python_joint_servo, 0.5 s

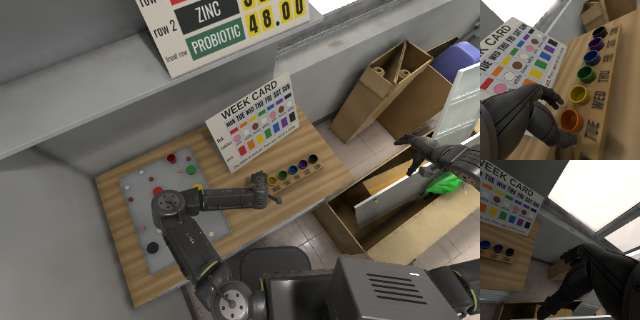R joints 157 81 -127 127 89 -81 45, 419 -315 372, 0 0 -100, 100 0 0, 81, tips 13 -10 103, 18 89 104, 3 90 105, -11 90 102, -24 88 86. L joints 79 42 -109 123 29 -67 88, 453 89 65, 0 0 -100, -98 20 0, 54, tips 13 -6 105, 21 -73 106, 5 -71 105, -8 -35 49, -19 -34 45. Torso joints 733. Base. Camera 174 173 1009, 39 0 -92, -6 -100 -3
right.servo_j([2.734, 1.414, -2.217, 2.225, 1.551, -1.419, 0.788])
right.gripper.move(0.081)
right.move_thumb(0.013, -0.010, 0.103)
right.move_index(0.018, 0.089, 0.104)
right.move_middle(0.003, 0.090, 0.105)
right.move_ring(-0.011, 0.090, 0.102)
right.move_little(-0.024, 0.088, 0.086)
left.servo_j([1.381, 0.731, -1.900, 2.147, 0.506, -1.171, 1.535])
left.gripper.move(0.054)
left.move_thumb(0.013, -0.006, 0.105)
left.move_index(0.021, -0.073, 0.106)
left.move_middle(0.005, -0.071, 0.105)
left.move_ring(-0.008, -0.035, 0.049)
left.move_little(-0.019, -0.034, 0.045)
torso.move(0.733)
base.move(0.000, 0.000, 0.000)

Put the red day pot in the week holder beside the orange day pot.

right.servo_j([2.735, 1.413, -2.216, 2.224, 1.553, -1.420, 0.788])
left.servo_j([1.418, 0.985, -1.915, 2.177, 0.528, -1.104, 1.507])
left.gripper.move(0.058)
left.move_thumb(0.013, -0.004, 0.105)
left.move_index(0.020, -0.075, 0.106)
left.move_middle(0.005, -0.074, 0.105)
left.move_ring(-0.008, -0.034, 0.054)
left.move_little(-0.018, -0.033, 0.048)
